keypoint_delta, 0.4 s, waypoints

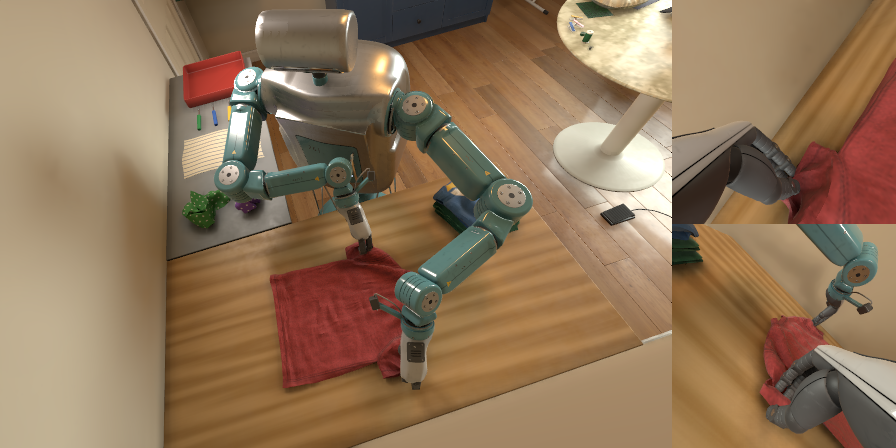R -17 801 458, 0 100 -1, 29 -1 -96, 17, tips 16 32 124, 21 67 125, 4 62 125. L 69 802 123, 0 100 0, 3 0 100, 3, tips 15 -36 125, 21 -54 126, 4 -54 126. Base. Camera 818, -10 83 55, 99 12 0

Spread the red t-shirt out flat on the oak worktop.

R501503498501500493496500510t500507500i500502500m500492500 L501503502500500495500500504t501486496i500511497m500506498 B500500500
